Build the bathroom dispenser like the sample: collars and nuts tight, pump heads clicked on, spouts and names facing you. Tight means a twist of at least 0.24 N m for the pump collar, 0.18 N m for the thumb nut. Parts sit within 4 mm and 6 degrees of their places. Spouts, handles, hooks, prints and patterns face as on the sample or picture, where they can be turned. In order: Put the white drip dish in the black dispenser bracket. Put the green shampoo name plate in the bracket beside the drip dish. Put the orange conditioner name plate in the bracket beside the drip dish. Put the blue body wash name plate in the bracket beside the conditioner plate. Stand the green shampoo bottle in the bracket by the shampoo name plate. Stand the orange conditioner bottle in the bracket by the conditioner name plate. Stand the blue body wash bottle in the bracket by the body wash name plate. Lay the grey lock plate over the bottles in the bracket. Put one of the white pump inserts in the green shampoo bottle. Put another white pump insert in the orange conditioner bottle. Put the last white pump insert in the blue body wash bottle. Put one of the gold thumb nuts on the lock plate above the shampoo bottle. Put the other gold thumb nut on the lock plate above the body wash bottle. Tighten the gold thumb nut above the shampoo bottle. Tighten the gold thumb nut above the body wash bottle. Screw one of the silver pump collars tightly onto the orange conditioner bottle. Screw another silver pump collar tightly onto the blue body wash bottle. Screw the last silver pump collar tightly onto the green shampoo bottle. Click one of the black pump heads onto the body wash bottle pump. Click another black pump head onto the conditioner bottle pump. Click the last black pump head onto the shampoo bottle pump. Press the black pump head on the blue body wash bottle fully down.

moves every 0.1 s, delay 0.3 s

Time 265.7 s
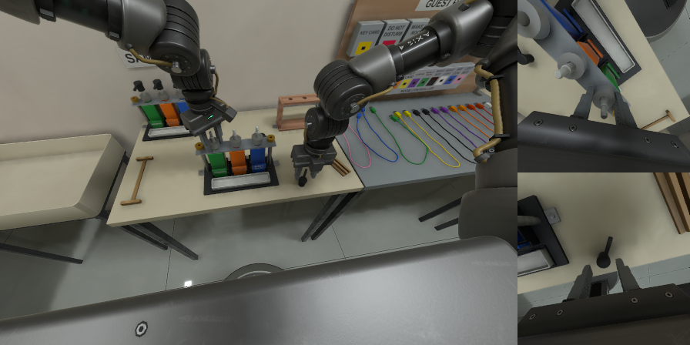C554 R538618329500600500599500511043e588513329 L465596344500600500426500432035e426496303

L500500500500519500500
hold
L500500500500498500500
hold
L500500500500498500500
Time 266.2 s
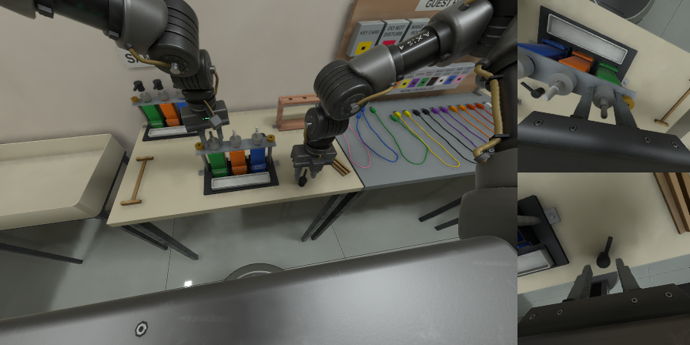C554 R538618329500600500599500511043e588513329 L465596344500600500404500471035e428494302

hold
hold
L500500500500491500510
L500500500500480500506
L500500500500467500500
L500500500500457500500
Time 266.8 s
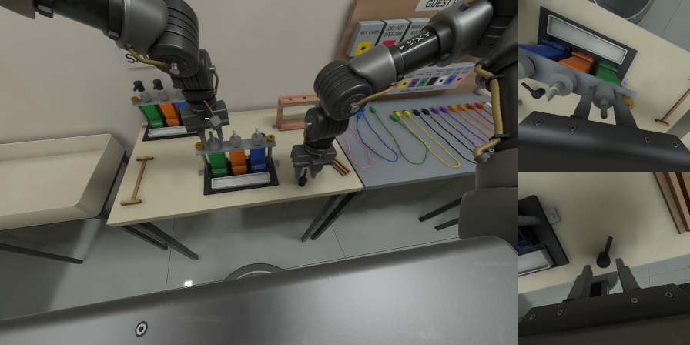C554 R538618329500600500599500511043e588513329 L465596344500600500405500470035e428494302

L500500500500452500500
L500500500500450500500
L500500500500450500500
L500500500500452500500
L500500499500460500500
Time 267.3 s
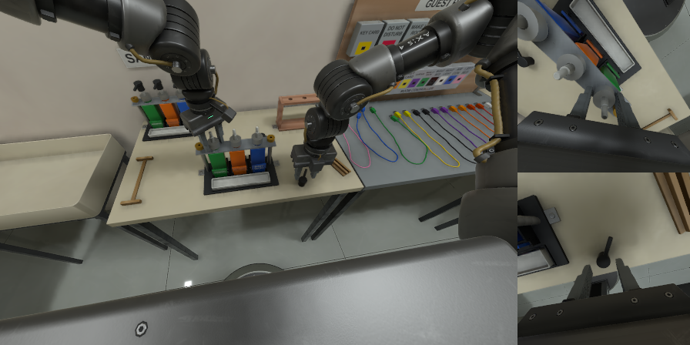C554 R538618329500600500599500511043e588513329 L465596344500600500434500425041e425497304

L500500499500471500491
L500500500500489500500
L500500500500504500500
L500500500500514500500e504494497
L500500500500517500500
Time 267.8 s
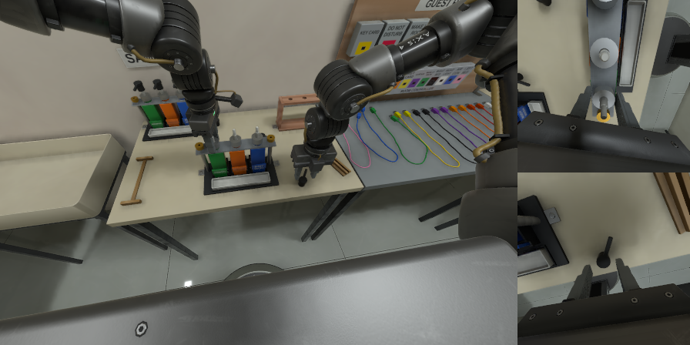C554 R538618329500600500599500511043e588513329 L465596344500600500498500400041e421501306

L500500500500518500500
L500500500500517500497
L500500500500517500500
L500500500500517500500
L500500500500517500500
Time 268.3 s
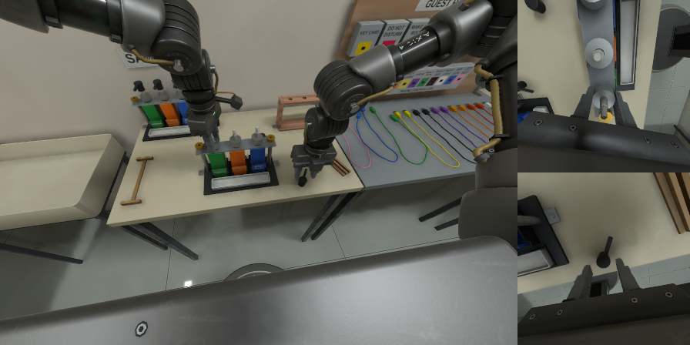C554 R538618329500600500599500511043e588513329 L465597344500600500481500402034e423499306

L500500500500498500500
hold
hold
hold
hold
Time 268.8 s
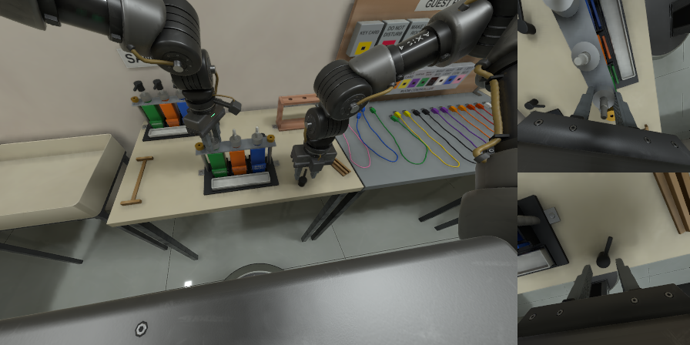C554 R538618329500600500599500511043e588513329 L465597344500600500461500408034e423498305

L500500500500511500495
L500500500500519500500
L500500500500517500500
L500500500500509500500
hold
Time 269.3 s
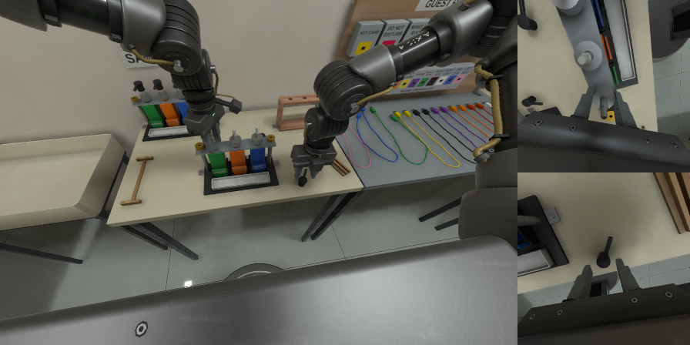C554 R538618329500600500599500511043e588513329 L465597344500600500460500408034e423499305

hold
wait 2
L500500500500502500510
L500500500500502500508
hold
hold
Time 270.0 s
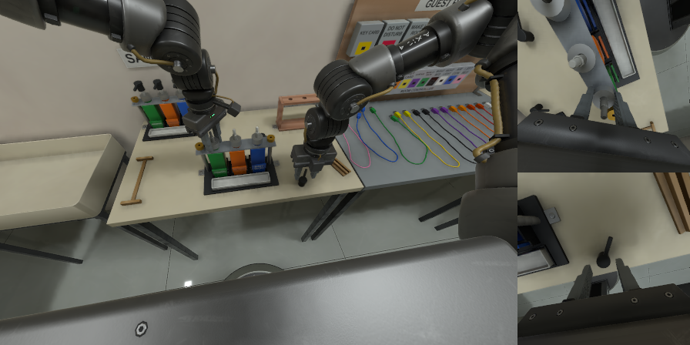C554 R538618329500600500599500511043e588513329 L465597344500600500451500413034e424498305

hold
hold
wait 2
R500499500500490500500 L500489499
R500499500500479500500 L500476499500499500500
R500498500500465500500 L500463500500495500500
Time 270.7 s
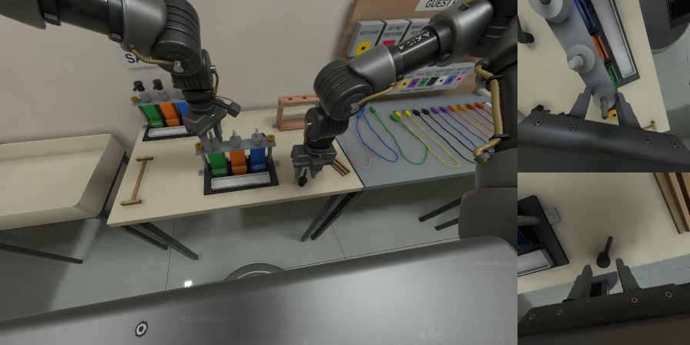C554 R538618329500600500599500511043e588513329 L465597344500600500450500414042e424498305

R500497499500456500500 L498458501500488500500
R500496499500449500500e499495498 L490462505500472500500
R500496500500446500500e499495498 L481470510500456500500
R499497500500446500500e499494498 L473479514500447500500
R499497500500445500500 L468485516500444500500
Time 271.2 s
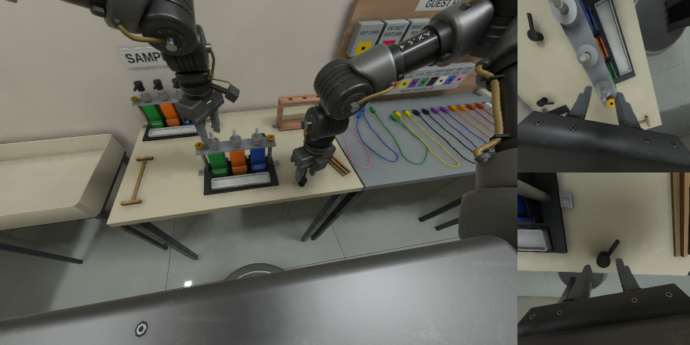C554 R538617329500600500588500548043e589513329 L465585345500600500455500411042e424492300

R500497500500445500500 L466490517500444501500
R501497500500446500500e501496498 L466492517500444501503
R500498500500446501500 L467494517500444501500
R500499500500445500500 L466495517501444500500
R500501500500445500500e499499500 L465496518501444501500e492506503
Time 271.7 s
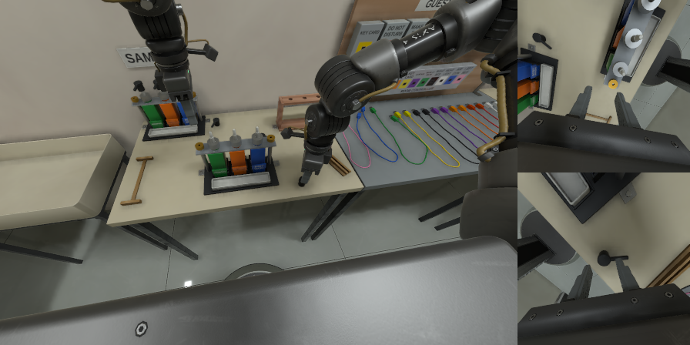C554 R538615329500600500518500598043e588511328 L453575351500600500535499406042e417492299

R500502500500446500500 L466496518501445501500e496504502
R500503500500450500500 L468497516500448501500e499505503
R500503500500457500500 L473499514500455500500e499505503
R500505500500470500500e503509503 L480501510500466500500e500504502
R500506500500481500500e506515505 L485503507500476500500e499504502
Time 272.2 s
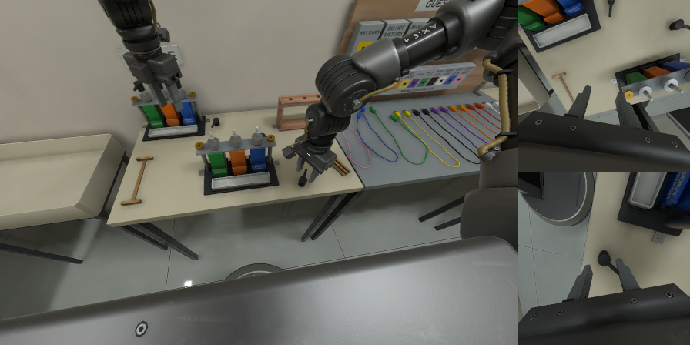C554 R538615329500600500434500575043e588510328 L437572359500600500596500471045e413496301

R501505500500491500500e506515505 L493502503500487500500
Re503506502
hold
hold
hold
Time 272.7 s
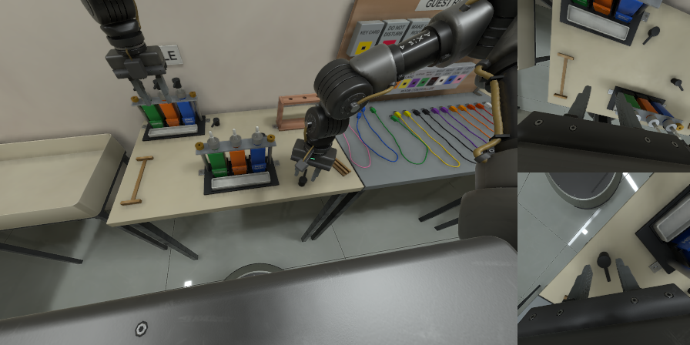C554 R538617329500600500407500538043e589514329 L427572364500600500597500524045e412498302

hold
R499510500
R499519501
R499524501
R500521501
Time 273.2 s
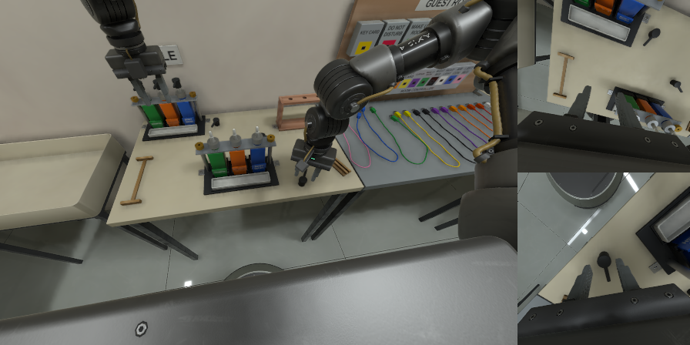C554 R538617329500600500407500537043e589514329 L427572364500600500597500524045e412498302

R500513500
L500500500
hold
R500500499500500500476
hold
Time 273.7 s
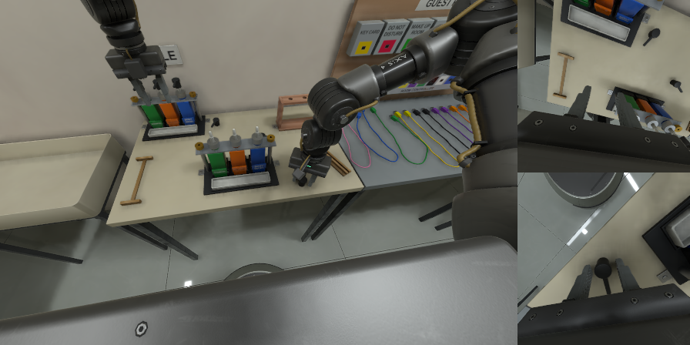C554 R537626330500600500407500537043e587521333 L427572364500600500597500524045e412498302

hold
hold
hold
hold
R500500500500501500491
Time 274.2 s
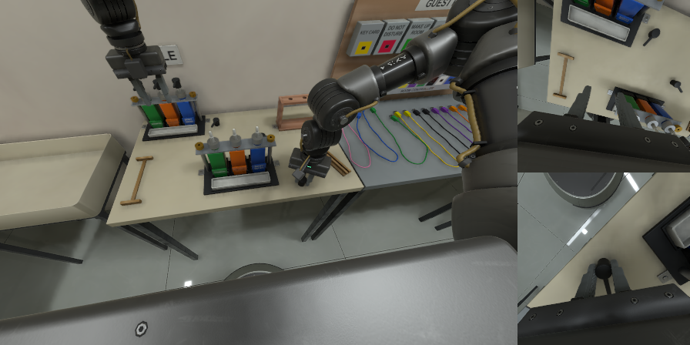C554 R538626330500600500407500537026e587522333 L427572364500600500597500524045e412498302

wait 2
R500490500500506500500
R499479501500514500500
R494465503500529500500e501472490
R489458505500542500500e497468488
R483453508500551500500e492465487
